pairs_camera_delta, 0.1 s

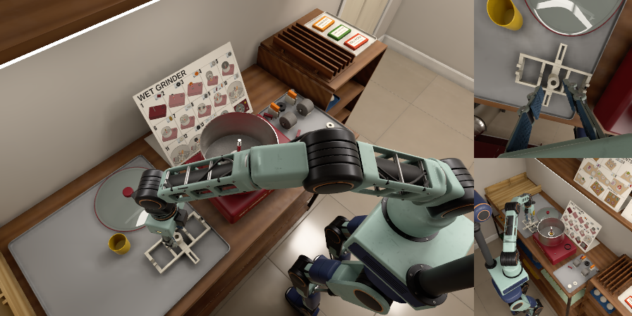R -178 218 833, -2 54 84, 23 -81 53, 45. Base. Camera 926, 4 -54 -84

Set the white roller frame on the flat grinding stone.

position x=+0 y=-1 z=+0 rotation rx=-0.1 ry=-0.2 rz=+0.2 | base forward=+0 left=+0 turn_left=+0.0
